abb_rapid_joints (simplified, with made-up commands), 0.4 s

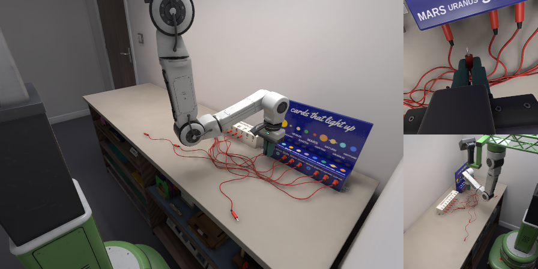R joints 30 0 -12 110 1 -107 -14, 666 -174 69, 5 0 -100, -6 -100 0, 10. Torso joints 586. Base. Camera -31 -548 576, 57 66 -50, 76 -65 0
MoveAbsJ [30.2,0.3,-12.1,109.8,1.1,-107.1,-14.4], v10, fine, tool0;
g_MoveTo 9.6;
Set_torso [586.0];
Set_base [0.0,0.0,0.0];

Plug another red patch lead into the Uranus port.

MoveAbsJ [29.9,4.1,-12.1,101.8,1.8,-102.6,-18.0], v100, fine, tool0;
g_MoveTo 0.0;
Set_base [-0.1,0.0,0.0];
